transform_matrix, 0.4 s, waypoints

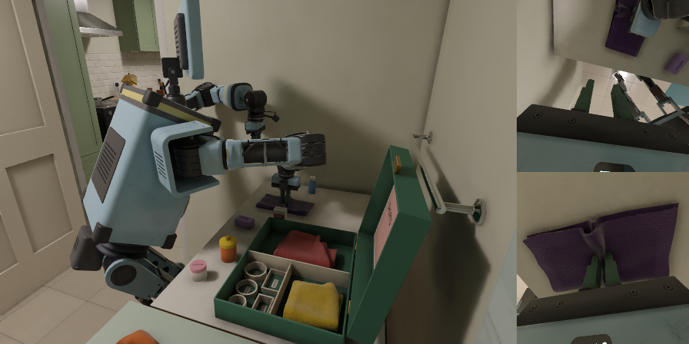R 489 -157 818, 0 1 -100, 56 -83 -1, 9. L 452 3 1024, 0 0 -100, -82 -58 0, 31. Base. Camera -239 -1013 1389, 53 77 -36, 82 -57 0
right matrix: 0.829 0.560 -0.002 0.489 0.560 -0.829 0.010 -0.157 0.004 -0.010 -1.000 0.818; gripper: 0.009
left matrix: 0.576 -0.818 0.004 0.452 -0.818 -0.576 -0.001 0.003 0.003 -0.002 -1.000 1.024; gripper: 0.031
base: 0.000 0.000 0.000

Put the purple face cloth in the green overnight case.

right matrix: 0.829 0.559 -0.007 0.488 0.559 -0.829 0.010 -0.158 0.000 -0.012 -1.000 0.827; gripper: 0.004
left matrix: 0.576 -0.818 0.003 0.453 -0.818 -0.576 -0.001 0.003 0.002 -0.002 -1.000 1.024
